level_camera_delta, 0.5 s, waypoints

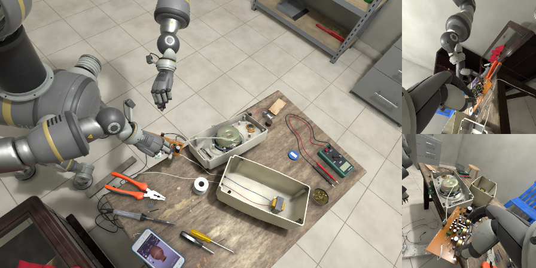R -52 739 398, 9 96 26, 94 0 -33, 59, tips 12 5 105, 21 77 105, 6 76 105, -8 36 48, -18 34 43. L -42 691 521, 22 88 -43, 34 34 87, 0, tips 13 -34 104, 14 -47 105, 5 -38 54, -9 -36 48, -19 -34 44. Camera 853, 11 85 52, 99 -12 0

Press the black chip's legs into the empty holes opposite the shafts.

R500500500500500500485t503533494i498482499m500483497r500500500l500500500 L528531436509492499501t502492497i501507498m500500499r500500500l501499499
